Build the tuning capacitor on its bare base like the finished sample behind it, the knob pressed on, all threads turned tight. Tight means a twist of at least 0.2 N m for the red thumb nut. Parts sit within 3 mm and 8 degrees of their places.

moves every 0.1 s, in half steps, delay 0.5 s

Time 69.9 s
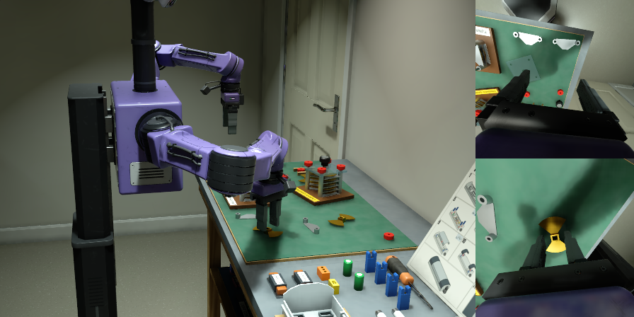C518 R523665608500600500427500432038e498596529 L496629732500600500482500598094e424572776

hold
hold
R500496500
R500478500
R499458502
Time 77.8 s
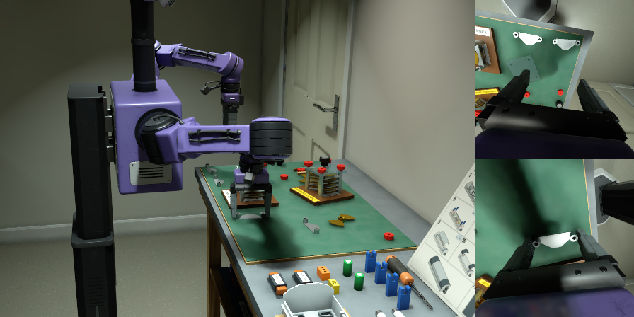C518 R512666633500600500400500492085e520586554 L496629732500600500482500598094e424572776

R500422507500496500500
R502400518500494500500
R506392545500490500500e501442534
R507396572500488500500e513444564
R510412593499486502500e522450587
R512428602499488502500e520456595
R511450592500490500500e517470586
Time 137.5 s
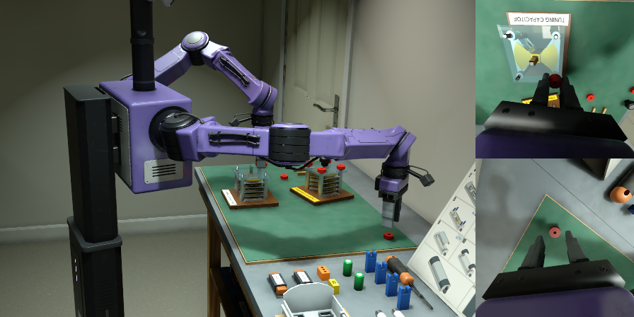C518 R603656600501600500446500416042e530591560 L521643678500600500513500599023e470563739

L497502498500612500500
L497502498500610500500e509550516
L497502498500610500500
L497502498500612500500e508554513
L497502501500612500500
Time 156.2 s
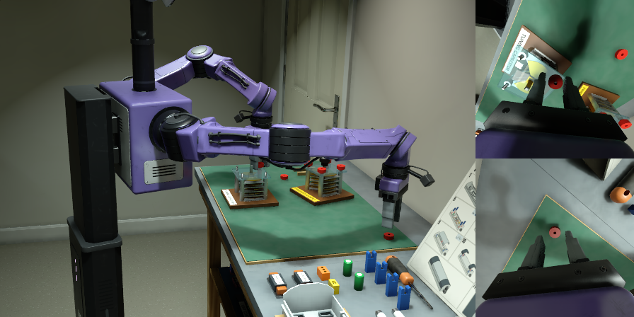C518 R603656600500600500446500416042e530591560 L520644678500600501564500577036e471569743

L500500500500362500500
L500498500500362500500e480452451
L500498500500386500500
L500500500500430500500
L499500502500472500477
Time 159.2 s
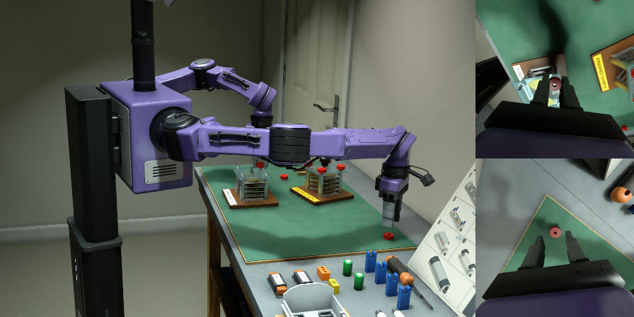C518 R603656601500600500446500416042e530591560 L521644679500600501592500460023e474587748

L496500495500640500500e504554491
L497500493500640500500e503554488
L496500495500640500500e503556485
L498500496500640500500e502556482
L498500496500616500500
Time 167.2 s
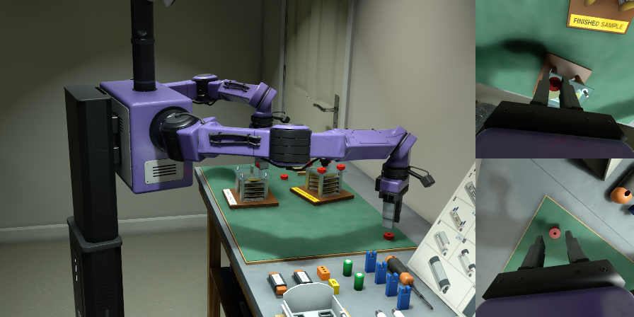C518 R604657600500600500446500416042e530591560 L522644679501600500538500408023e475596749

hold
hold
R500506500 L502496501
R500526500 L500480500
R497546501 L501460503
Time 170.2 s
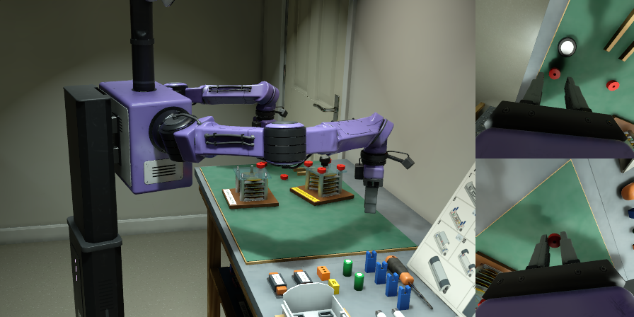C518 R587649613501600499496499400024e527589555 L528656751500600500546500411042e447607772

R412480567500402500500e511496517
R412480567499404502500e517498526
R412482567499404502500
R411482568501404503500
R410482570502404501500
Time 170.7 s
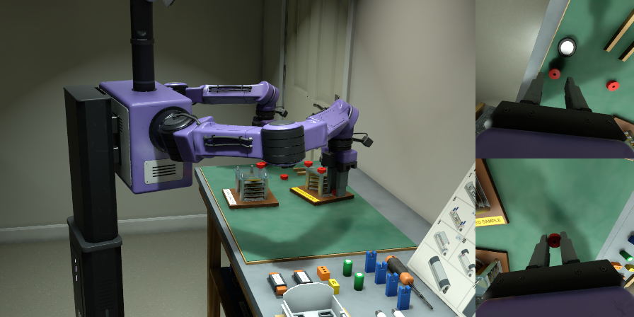C518 R567645628501600500565500424024e526588554 L528656751500600500546500411042e447607772

R406480572500404500500
R402480574500406500500e528488559
R403482573500414500500e528490567
R408488569501424503500e527496568
R427496555501442503500
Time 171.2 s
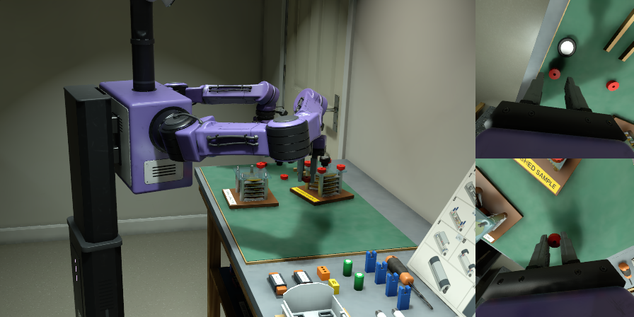C518 R548640643500600500599500487024e530587561 L528656751500600500546500411042e447607772

R447504539502460501500
R471506522502478501500
hold
hold
R500500500
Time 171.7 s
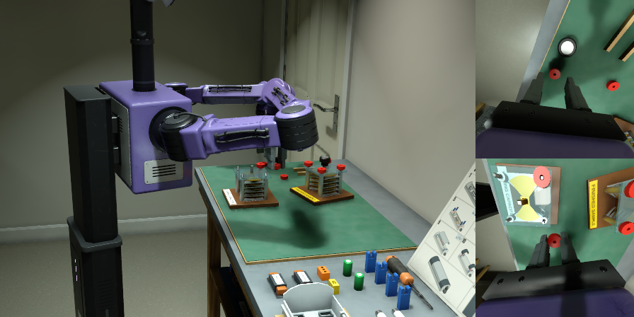C518 R528637658500600500588500548024e536585575 L528656751500600500546500411042e447607772

hold
hold
R501504498
R501510498
R501518498
R501524498
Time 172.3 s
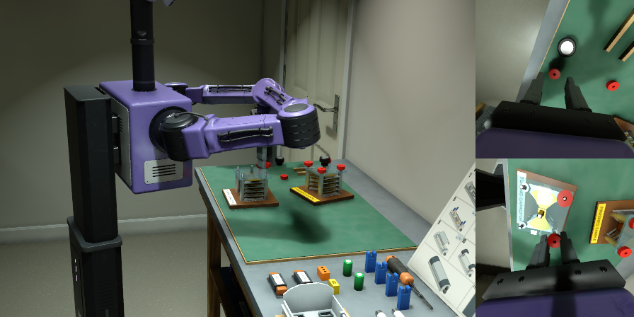C518 R524638661500600500582500557024e537585578 L528656751500600500546500411042e447607772

R501524498
R498522499
R500516500
R500508500
hold
hold
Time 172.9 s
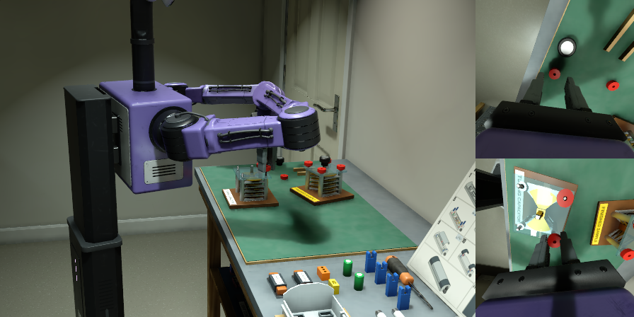C518 R525642661500600500582500557024e537587577 L528656751500600500546500411042e447607772

R500504500500546500500
R500504500500592500500e496480502
R500504500500628500500
R500504500500636500500
R502504501500638500500e492462502
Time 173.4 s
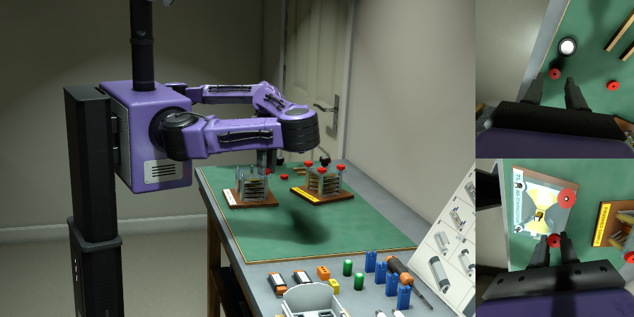C518 R524643661500600500582500557024e537588577 L527656751500600500546500411042e447607772

R502504501500638500500
R503504499500638500500e490464508
R503504499500638500500
R503504499500638500500e487460508
R503504499500640500500
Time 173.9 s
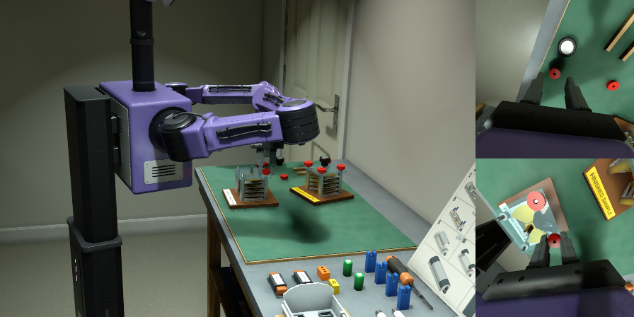C518 R524643661500600501597500477024e536581577 L527656751500600500546500411042e447607772

R503504499499640502500e485458512
R503502499499640502500
R503502499499638502500e482456512
R503502499500638500500
R504502498498638499500e477454513
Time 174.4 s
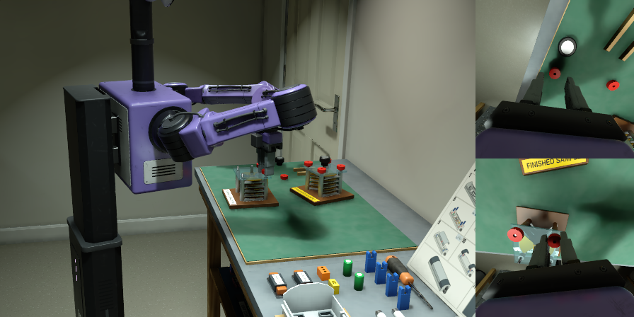C518 R524643661500600501530500405024e533572579 L527656751500600500546500411042e447607772

R502502497498640499500
R502502497498640499500
R502502497500638500500e468448522
R502502497500638500500
R502502497499638502500e462450528
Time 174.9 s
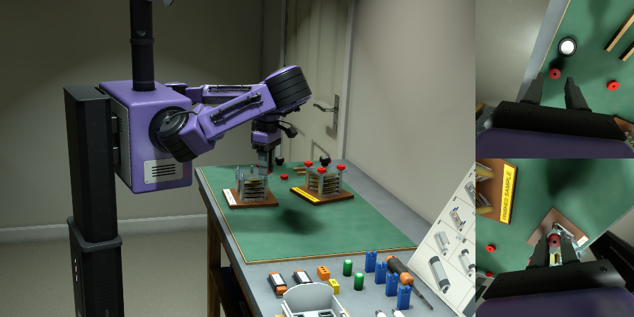C518 R524643661500600500433500426024e529562581 L527656751500600500546500411042e447607772

R501502498499638502500
R499502497499638502500e452448535
R501502498498640499500
R499502497498640499500e446450541
R499502497498638499500
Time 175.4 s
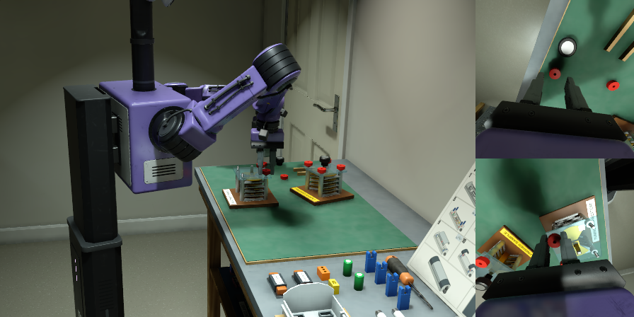C518 R524643661500600500402500520024e522550586 L527656751500600500546500411042e447607772

R499502497500638500500
R499502497500638500500
R501502498500630500500e438468550
R501502498498592499500
R501502498500548500500
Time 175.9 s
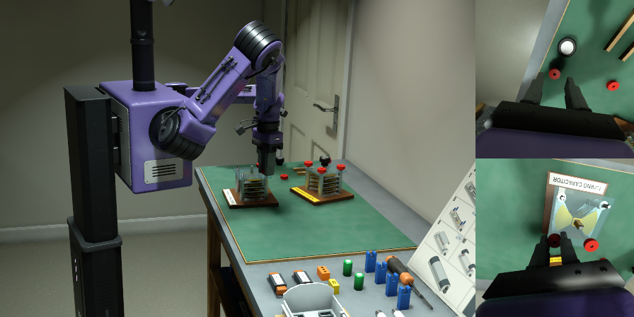C518 R524643661500600500468500595024e511539594 L528656751500600500546500411042e447607772

hold
hold
hold
R501502498500500500513
hold
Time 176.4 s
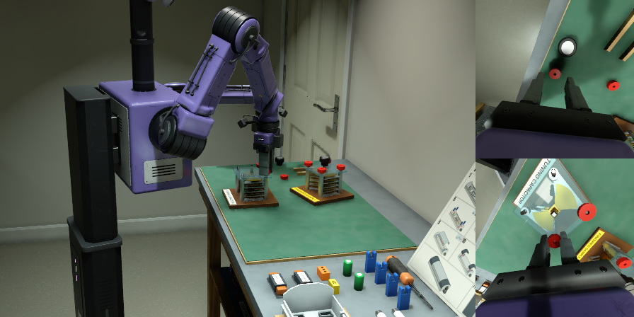C518 R524643661500600501547499588023e499533603 L527656751500600500546500411042e447607772

hold
hold
R500498500500474500500
R500498500500430500500
R500500500500388500500e555528457
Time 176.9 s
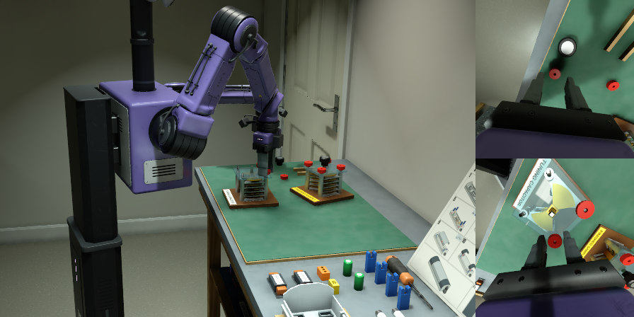C518 R524644661500600501548500588036e499533603 L528656751500600500546500411042e447607772

R500500500500366500500
R500500500500362500500e568546449
R500500500500362500500
R500500500500362500500e560552456
R500500500500362500500
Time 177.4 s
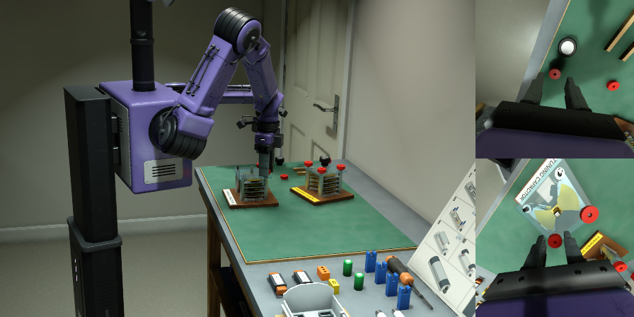C518 R524643661500600500517500599036e503535599 L527656751500600500546500411042e447607772

R500500500500360500500e553556463
R500500500500360500500
R500500500500362500500e544558470
R500500500500362500500
R500500500500362500500
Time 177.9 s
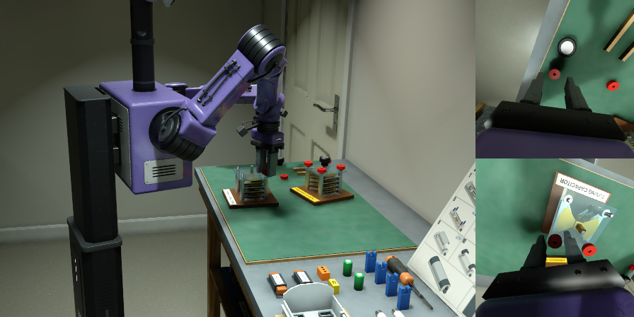C518 R524643661499600500423500563036e517545589 L528656751500600500546500411042e447607772

R500500500500362500500e532552481
R500500500500362500500
R500500500500362500500
R500500500500360500500e524550485
R500500500500360500500
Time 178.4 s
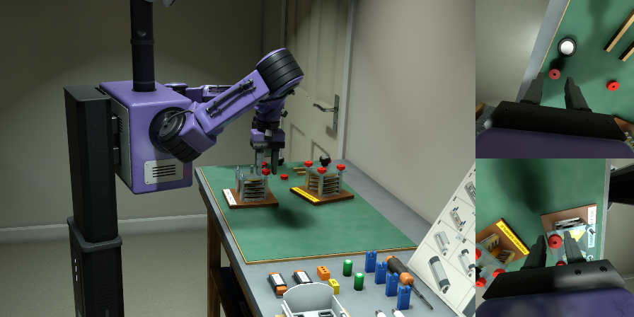C518 R524643661500600499407500463036e526557583 L528656751500600500546500411042e447607772

R500500500502360501500
R500502500502362501500e517546489
R498500499500362500500
R498500499500362500500e514546493
R500500500501360498500
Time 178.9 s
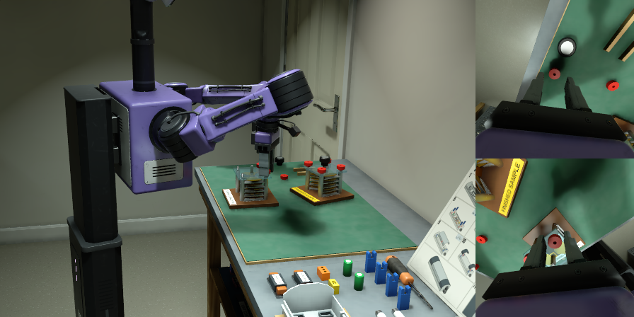C518 R524643661500600499486499401036e532568580 L528656751500600500546500411042e447607772

R500500500500360500500
R500500500500360500500e510542499
R500500500500362500500
R500502500500388500500
R500500500500432500500
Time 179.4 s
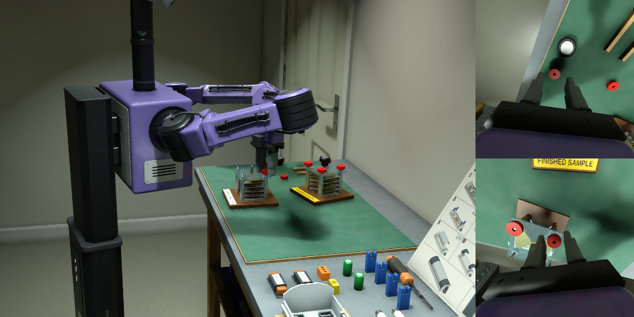C518 R524643661500600500579500439036e535578578 L528656751500600500546500411042e447607772

R500500500500472500477
hold
hold
hold
R500500500500526500500
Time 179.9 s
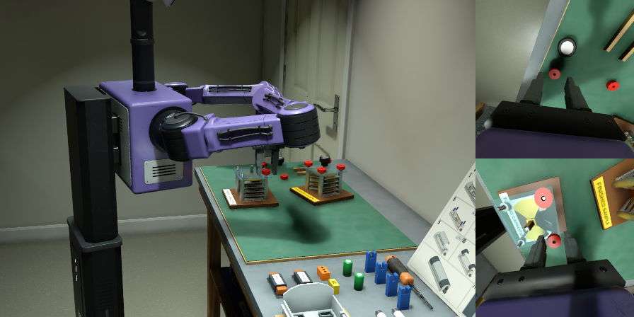C518 R525643660501600500597499525036e537585578 L528656751500600500546500411042e447607772

R500500500500570500500e497486501
R500500500500612500500
R500500500500634500500
R500500500500638500500e491460503
R502500501500640500500
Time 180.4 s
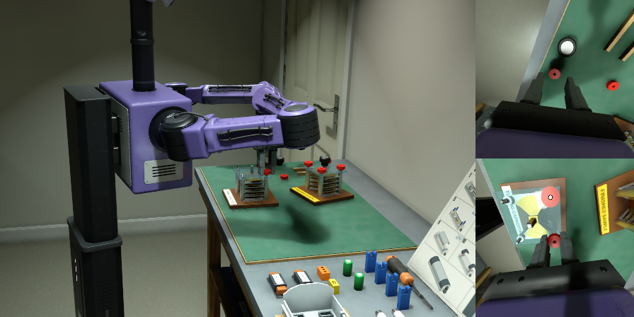C518 R524643660500600500597500525023e537585577 L528656751500600500546500411042e447607772

R502500501500640500500
R502500501500640500500e487458506
R503500499500638500500
R503500499500638500500
R503500499500638500500e483456508
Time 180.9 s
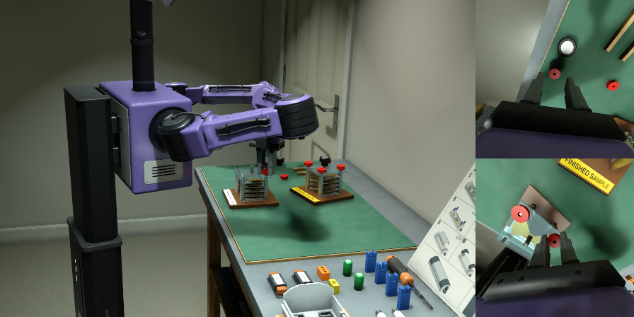C518 R524643661500600500578500437023e535578578 L527656751500600500546500411042e447607772

R503500499500640500500
R501500498500640500500e481456511
R501500498500640500500
R502500497500640500500e473452516
R502500497500640500500
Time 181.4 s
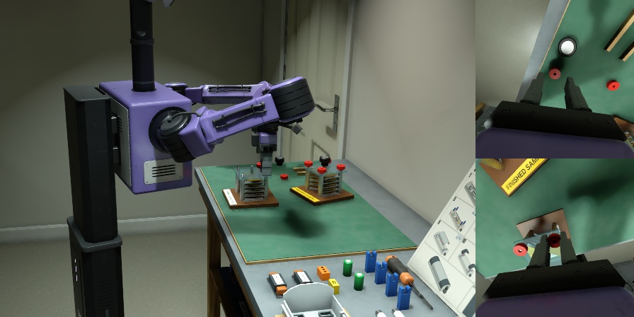C518 R524643661500600500484500401023e532568580 L527656751500600500546500411042e447607772

R502500497498640499500e467448521
R501500496498638499500
R499500497498638499500
R499500497497638501500e455444532
R499500497499640502500
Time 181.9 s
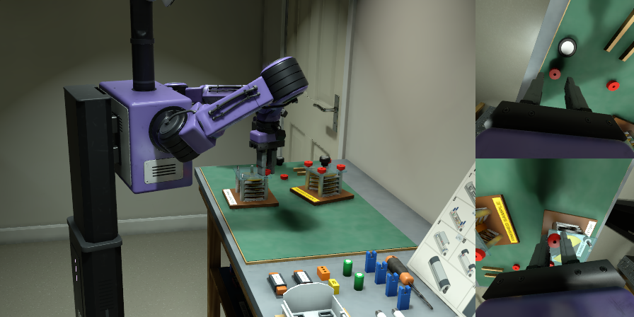C518 R524644661500600500406500466023e527557583 L527656751500600500546500411042e447607772

R499502497499640502500e448450538
R499502497499640502500
R499500497499638502500e441454545
R499500497499638502500
R498502499498638499500e437462552
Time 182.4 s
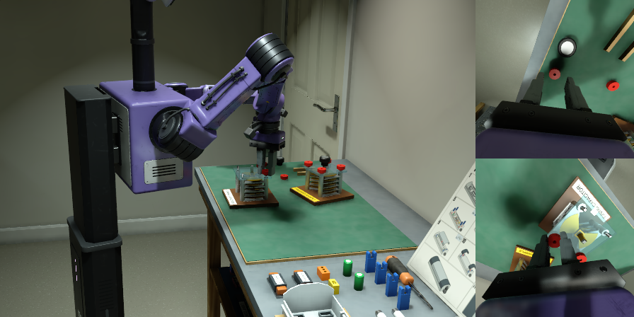C518 R525644661500600500424500565023e517545589 L528656751500600500546500411042e447607772

R498500499498614499500
R498500499498570499500
hold
hold
hold
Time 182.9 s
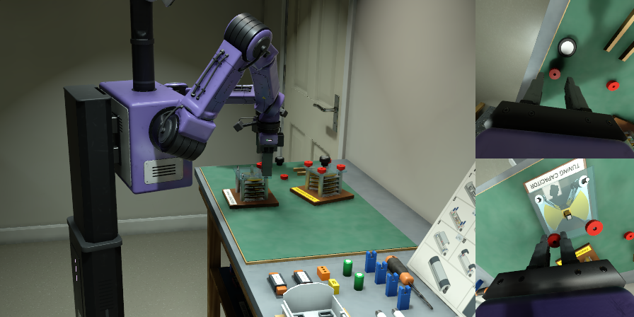C518 R525644661499600501519499598023e504535599 L528656751500600500546500411042e447607772

R498500499500500500513
hold
hold
hold
R500500500498492499500
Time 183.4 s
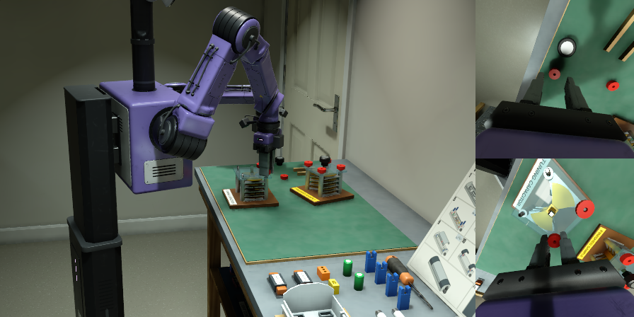C518 R525644661500600501548499588023e500533602 L528656751500600500546500411042e447607772

R500500500500452500500
R500500500500408500500
R500500500500374500500e564536451
R501502498500364500500
R501500498500360500500
R500500500500362500500e560552456
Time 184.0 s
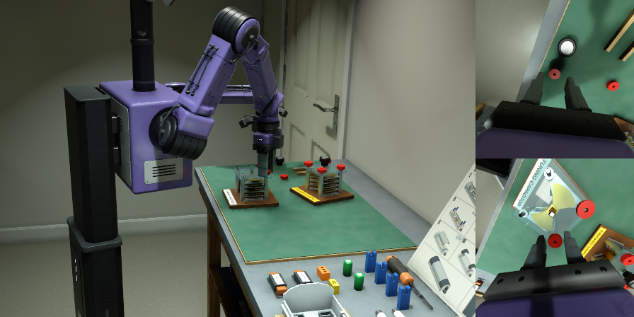C518 R524644661500600500546500589036e501533602 L528656751500600500546500411042e447607772

R500500500500362500500
R500500500500362500500e554556462
R500500500500360500500
R500500500500360500500e545556472
R500500500500362500500
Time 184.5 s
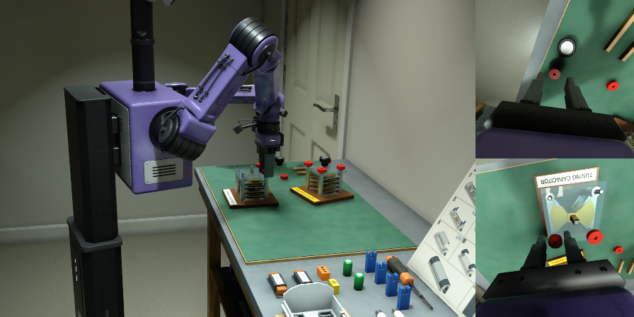C518 R524644660500600500455500589036e514542591 L528656751500600500546500411042e447607772

R500500500500362500500e537556477
R500500500500362500500
R500500500500362500500e531554482
R500500500501362498500
R500500500501362498500
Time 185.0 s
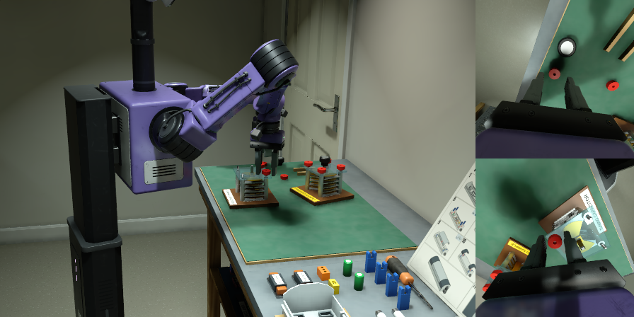C518 R524644660500600500400500504036e525554584 L528656751500600500546500411042e447607772

R500500500500360500500e522550486
R500500500500360500500
R500500500500360500500
R500500500500362500500e516544491
R500500500500362500500
